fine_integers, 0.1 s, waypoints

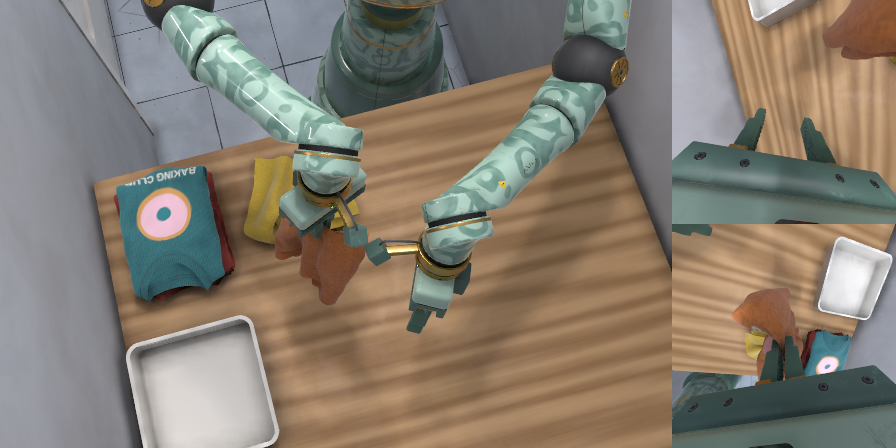R 524 -22 308, 20 -4 -98, 77 -61 18, 5. L 605 138 274, 40 -6 -92, -92 1 -40, 50. Base. Camera 766 64 1302, -24 -6 -97, -20 98 -1
52408,-2214,30756,27015,13195,2444,503,60466,13798,27431,-19972,20408,-4838,5026,0,0,0

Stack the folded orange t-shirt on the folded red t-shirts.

53564,-4256,30919,29016,9046,2791,409,60402,13775,27447,-19899,20435,-4807,5026,-1,26,-12
